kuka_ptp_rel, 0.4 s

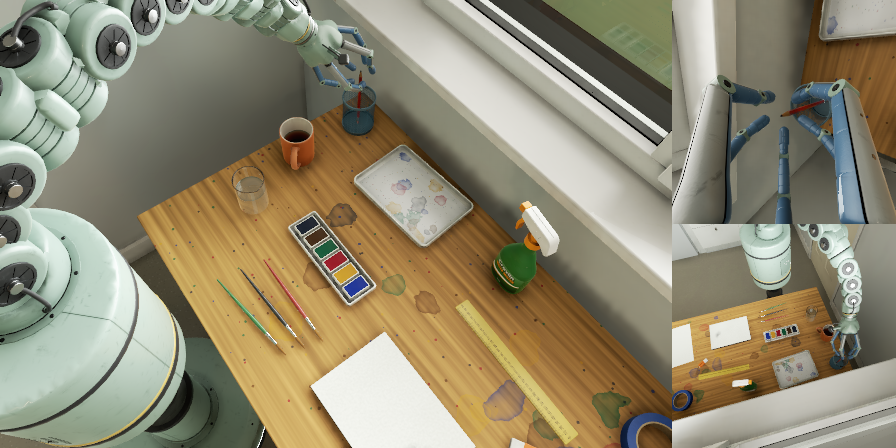R joints 25 26 -4 12 -48 10 -65, 689 -380 175, 36 -52 -77, 17 85 -49, 43, tips 0 -29 191, 25 -8 190, 16 21 190, -16 21 190, -26 -8 190. Torso joints 246. Camera -154 -458 975, 49 8 -87, 16 -99 0

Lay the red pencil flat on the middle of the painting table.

PTP_REL {A1 0.49, A2 1.17, A3 -0.32, A4 -0.52, A5 -2.61, A6 -0.20, A7 2.81}
GRIP(48.1)
